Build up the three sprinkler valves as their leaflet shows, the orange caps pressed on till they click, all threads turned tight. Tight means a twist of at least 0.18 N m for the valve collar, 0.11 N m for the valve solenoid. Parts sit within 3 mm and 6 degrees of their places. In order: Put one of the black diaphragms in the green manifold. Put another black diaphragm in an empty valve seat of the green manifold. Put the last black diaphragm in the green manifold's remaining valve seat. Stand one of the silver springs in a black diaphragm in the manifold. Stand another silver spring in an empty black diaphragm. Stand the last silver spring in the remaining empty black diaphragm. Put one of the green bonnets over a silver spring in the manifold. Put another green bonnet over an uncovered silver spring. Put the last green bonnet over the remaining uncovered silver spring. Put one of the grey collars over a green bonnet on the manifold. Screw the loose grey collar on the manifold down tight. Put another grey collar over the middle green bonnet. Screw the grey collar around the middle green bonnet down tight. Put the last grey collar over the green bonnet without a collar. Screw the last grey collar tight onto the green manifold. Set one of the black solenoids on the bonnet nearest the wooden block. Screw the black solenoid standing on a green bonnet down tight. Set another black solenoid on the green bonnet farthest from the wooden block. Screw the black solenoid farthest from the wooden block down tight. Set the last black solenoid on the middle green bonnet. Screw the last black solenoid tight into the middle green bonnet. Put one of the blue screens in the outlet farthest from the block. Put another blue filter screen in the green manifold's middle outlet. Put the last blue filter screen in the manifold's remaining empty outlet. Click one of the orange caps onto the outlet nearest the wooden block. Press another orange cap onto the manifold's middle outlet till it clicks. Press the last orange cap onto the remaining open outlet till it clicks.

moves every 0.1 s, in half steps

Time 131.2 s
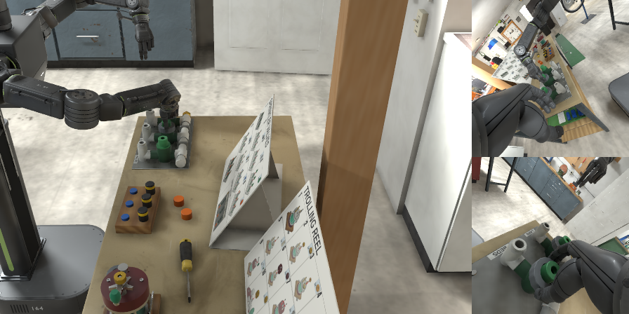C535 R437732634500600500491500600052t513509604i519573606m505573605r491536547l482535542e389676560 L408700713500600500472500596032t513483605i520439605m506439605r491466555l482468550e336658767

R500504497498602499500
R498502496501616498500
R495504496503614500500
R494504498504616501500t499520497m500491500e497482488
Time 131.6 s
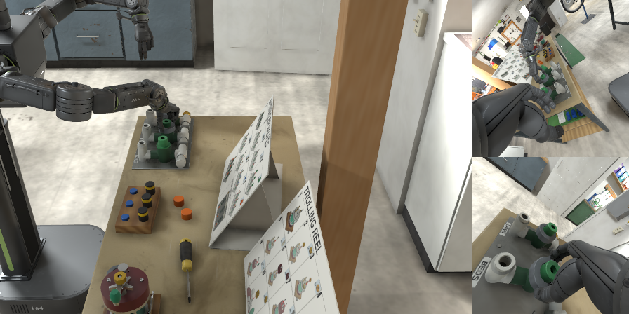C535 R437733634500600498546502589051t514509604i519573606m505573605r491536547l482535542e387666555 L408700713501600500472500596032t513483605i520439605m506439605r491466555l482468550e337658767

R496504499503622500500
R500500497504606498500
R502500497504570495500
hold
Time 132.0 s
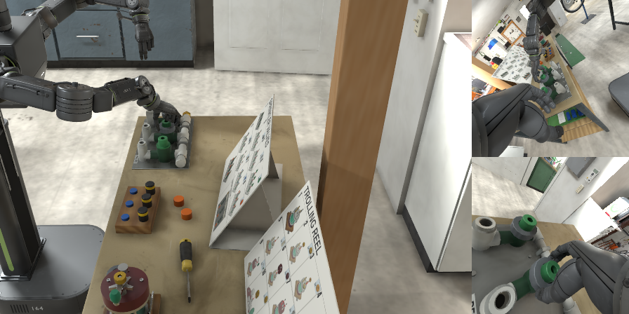C535 R437733634499600500587500550052t512509604i519573606m506573605r491536547l482535542e387668555 L408700713501600500472500596032t513483605i520439605m506439605r491466555l482468550e337659767

hold
hold
hold
Rt501519497i499491499m500492499
R500500497t501509500i500496500m500496500
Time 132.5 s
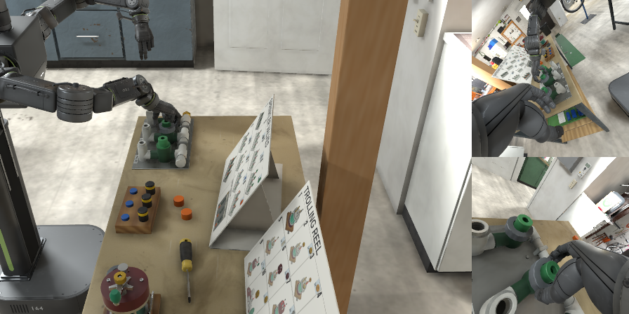C535 R437732634500600501589499546052t512508604i519573605m506573605r491536547l482535542e388668555 L408700713501600500472500596032t513483605i520439605m506439605r491466555l482468550e337659767

R500498497499496502500t500500501i500501500m500500501
Rt500499500m500501500
R498498496t500499500i500502500m500502500
Rt500499499i500502500m500503499
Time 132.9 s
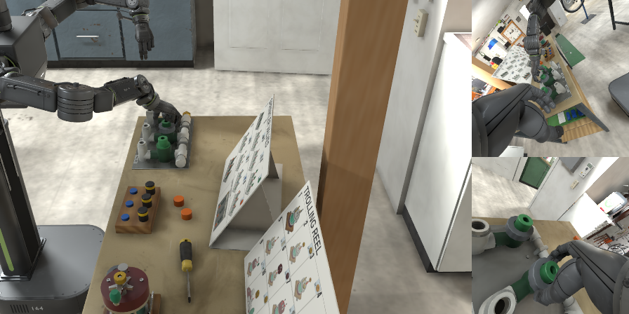C535 R437732634500600500588500547056t512506605i520575606m506574606r491536547l482535542e388668555 L408700713500600500472500596032t513483605i520439605m506439605r491466555l482468550e337659767

Rt499498500i500504500m500504500
R497498498501494498500t500492500i500507500m500506500r500500501l500500502
R498498499501490498500t500493500i500505500m500503500r500498505l500499503
R498498499500484500500i500501500r500499504l501498505
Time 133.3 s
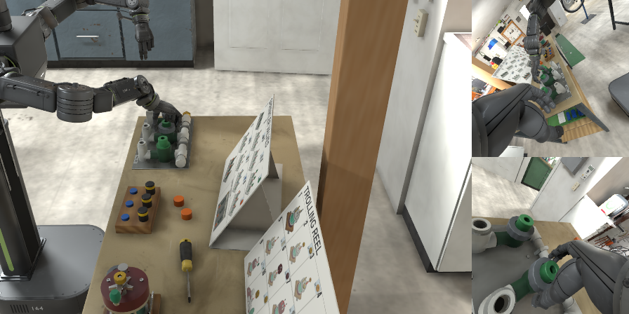C535 R437732634500600500587500550068t512499604i520581606m506580606r491535549l481534545e387668555 L408700713500600500472500596032t513483605i520439605m506439605r491466555l482468550e337659767

R498498499500482500500t500499500r500499506l500499503
R498498499500482500500l501498503
R502500497500484500500r500499504l501499502
R522500494500488500500r500500502l501499502
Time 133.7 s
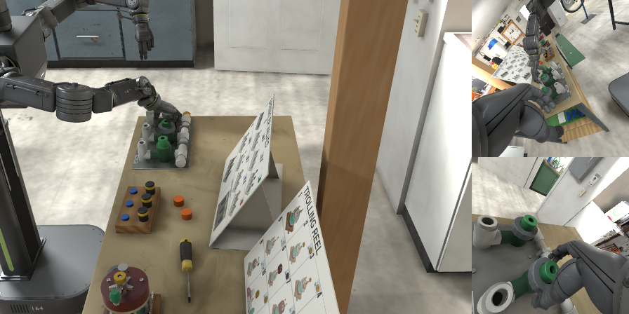C535 R438732633500600500581500558068t512499604i520580606m506579605r491534555l482532548e387667554 L408700713500600500472500596032t513483605i520439605m506439605r491466555l482468550e337659767

R539500494
R521500513
R492500538l500501501
R482498561
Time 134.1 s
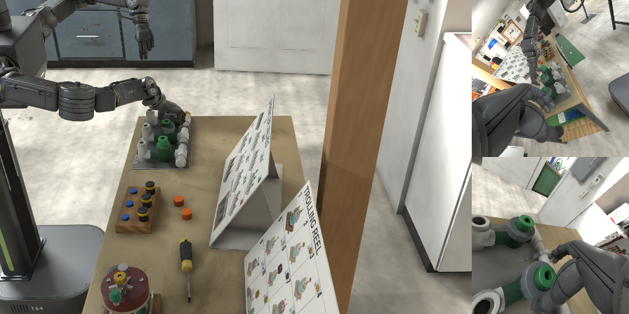C535 R440733636499600500580501560074t509493603i520580606m506579605r491534555l482533550e388668557 L408700713500600500472500596032t513483605i520439605m506439605r491466555l482468550e337659767

R493498577t503506501e524504562
R523498574t504509502e526502573
R553500559t501513502
R571502525t496513502
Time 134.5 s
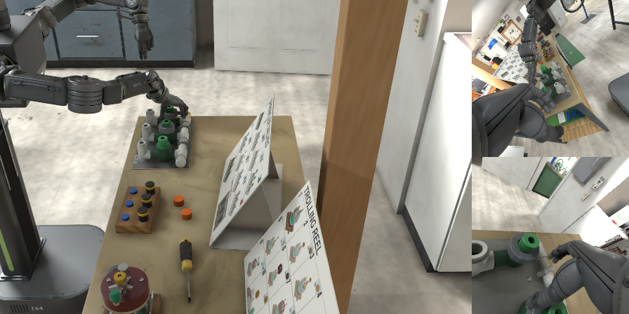C535 R444733647499600500580501560070t519497604i520580606m506579605r491534555l482533550e392668567 L408700714501600500472500596032t513483605i520439605m506439605r491466555l482468550e337658767

R574500487t494511501
R555500451t493506500
R531498431t495502500
R497498426t498496500
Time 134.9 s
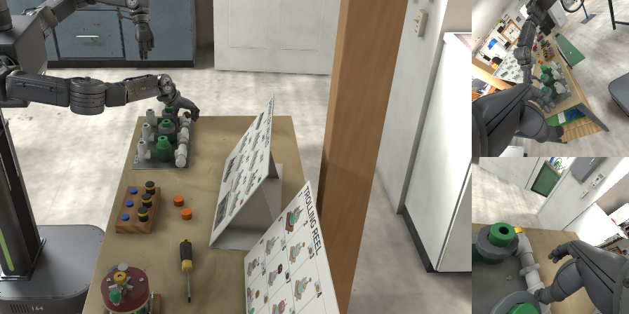C535 R453733640499600500580500560059t512507605i520580606m506579605r491534555l482533550e392669568 L408700713500600500472500596032t513483605i520439605m506439605r491466555l482468550e337658767

R467498434t500493500e478492435
R440500456t501490499e478490439
R422500485t504488499e482490454
R425500522t506489499e493498485
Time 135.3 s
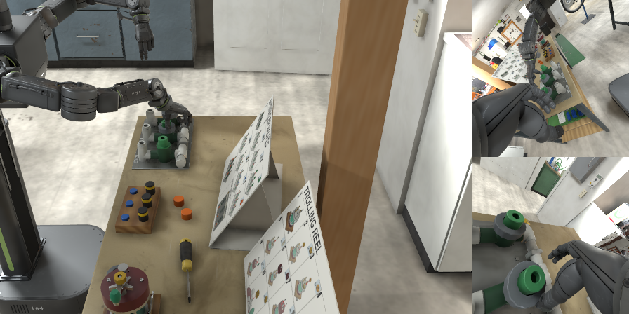C535 R445733634500600500580500560069t504498604i520580606m506579605r491534555l482533550e389668558 L408700713500600500472500596032t513483605i520439605m506439605r491466555l482468550e336658767

R438498554t510492499e507498518
R471498573t512499500
R506498579t510504501
R543498564t506507501
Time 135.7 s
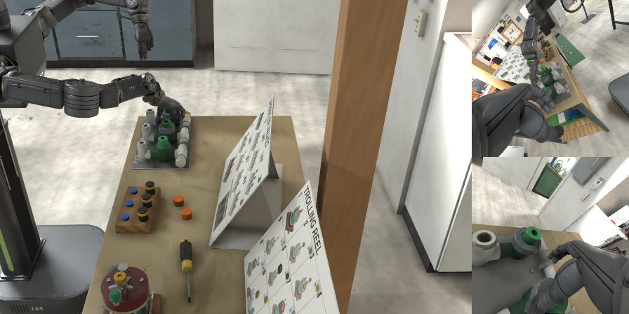C535 R440733644500600500580500560075t519492603i520580606m506579605r491534555l482533550e390668562 L408700713501600500472500596032t513483605i520439605m506439605r491466555l482468550e336658767

R564500537t500508501
R570500499t497507501
R563498465t496505501
R541498438t494503501e494500478
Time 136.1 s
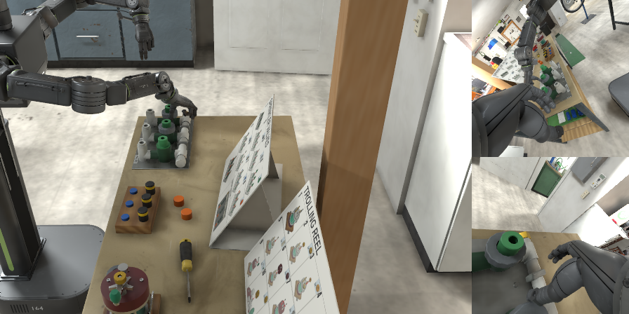C535 R451733645499600500580501560064t522503604i520580606m506579605r491534555l482533550e393670570 L408700713500600500472500596032t513483605i520439605m506439605r491466555l482468550e337658767

R512500422t492500501e487498453
R476502425t490496500e480492436
R445502440t491491499
R426500473t495487498
